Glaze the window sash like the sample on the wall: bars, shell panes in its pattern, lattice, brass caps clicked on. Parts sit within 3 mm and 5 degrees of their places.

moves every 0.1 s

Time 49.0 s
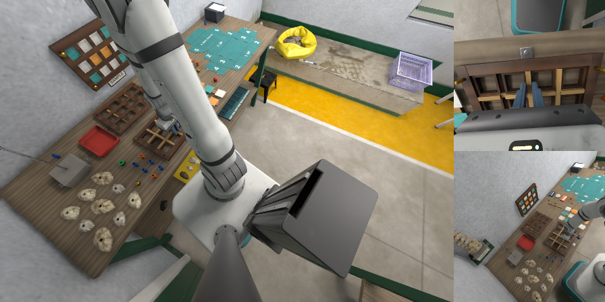C566 R438660353499600500451500413016e467518322

hold
R499495500
R499488501
R498480509
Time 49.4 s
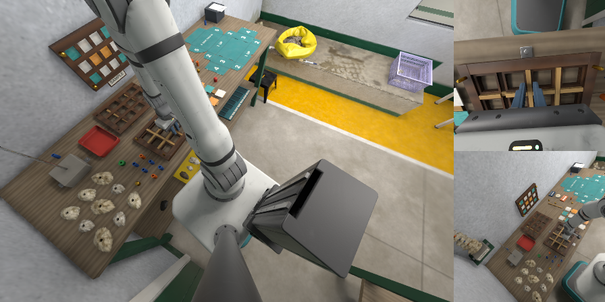C566 R438658353499600500451500413015e468517320

R496476524
R491478542500499500500
R488485557
R486490565
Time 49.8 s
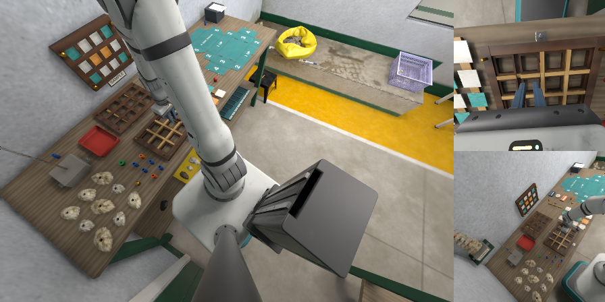C566 R435650368499600500452500413015e470517323

R486492569
R486492569500499500500
R486493569
R485493569
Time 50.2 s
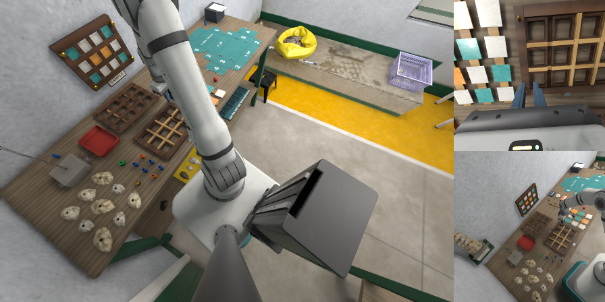C566 R430646395499600500452499412015e467526337

R485494568
R486495568501499500500
R486496569
R486497569501499500500
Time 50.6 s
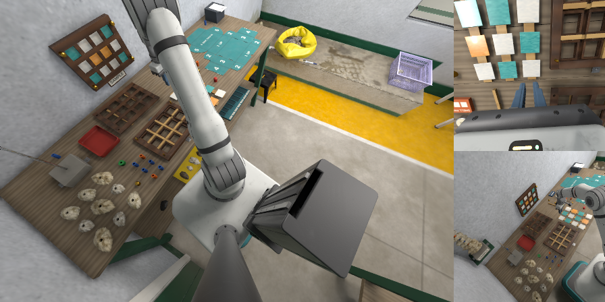C566 R424644423500600500453500412015e463539352

R485497569
R486497565
R487498559501499501500
R490500545
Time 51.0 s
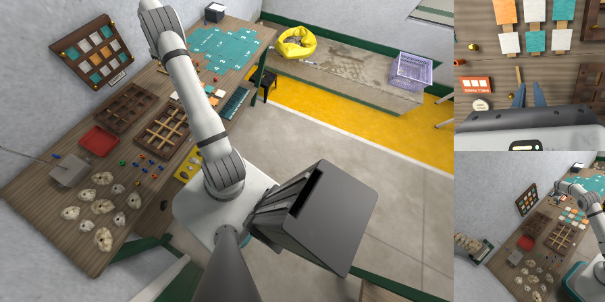C566 R419643448500600500454500411015e459561367

R493502528
R497501513
hold
R500499501
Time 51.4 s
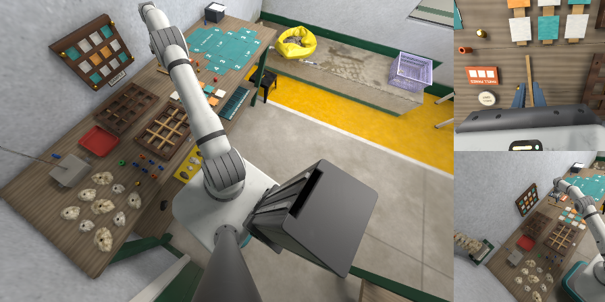C566 R418644456499600500454500411015e457572372

hold
hold
hold
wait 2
R503505498
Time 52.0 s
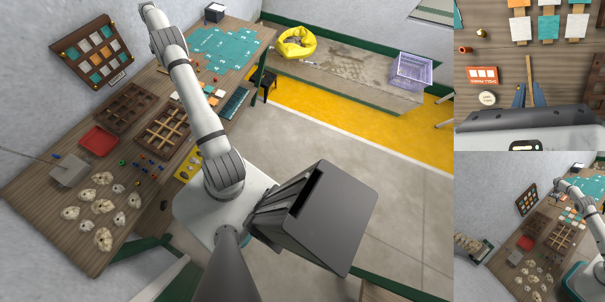C566 R418644456499600501454500411015e457571372

R507513496
R512524494
R513531493
R510533495
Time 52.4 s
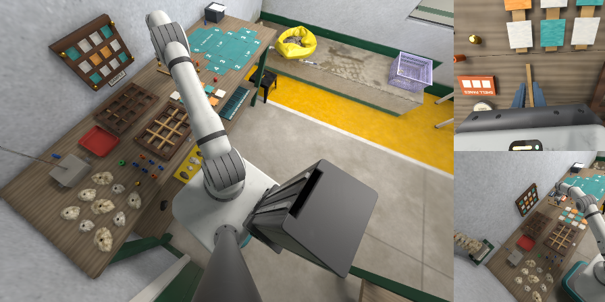C566 R421652454499600501454500411015e459569372

R506530497500499500500
R503522499
R501513500
R500504500
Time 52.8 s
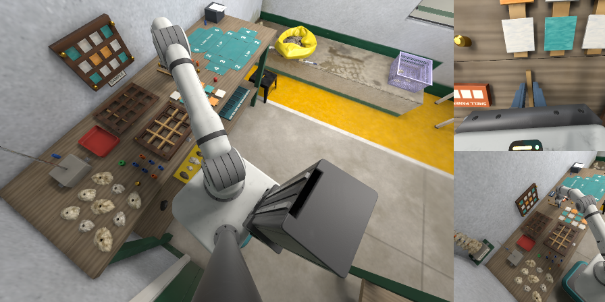C566 R423662453499600501455500411015e459571373

hold
hold
R500500500500500500485
hold
hold
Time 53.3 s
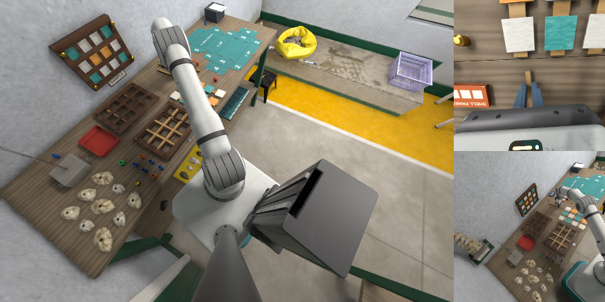C566 R423662453499600501455500411009e459572373

hold
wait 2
R500491499
R501481498
R502469493
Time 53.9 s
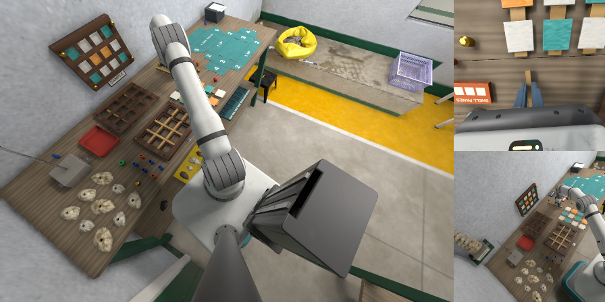C566 R423657453499600501455500411009e459570372

R505465484
R509470466499501500500
R513480449498501501500
R516488438498501502500
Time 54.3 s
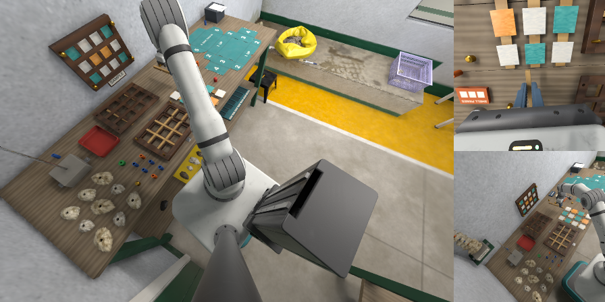C566 R427647438498600500454499411009e462552364

R518490434498501502500
R518492433497501501500
R518493433497501501500
R518498433497501502500
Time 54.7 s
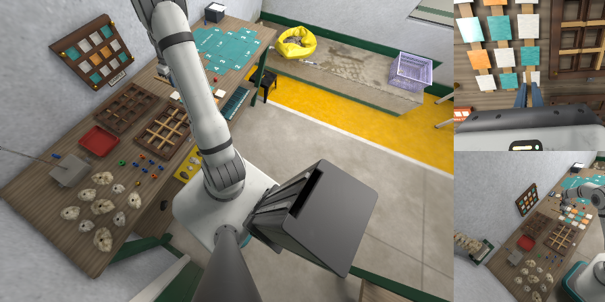C566 R434644411496600497453496412009e468533348

R518502433
R518505433498501501500
R517507434498501501500
R518508434497501502500
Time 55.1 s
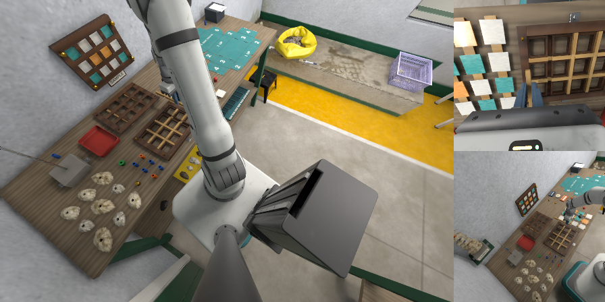C566 R440646385493600495452493413009e474521333

R517509438
R513513451498500501500
R509518467
R504519484
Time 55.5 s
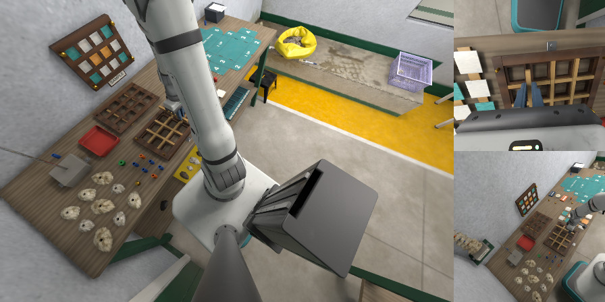C566 R445652367492599493452490413009e476517326

R502515494
R500508499
hold
hold
hold
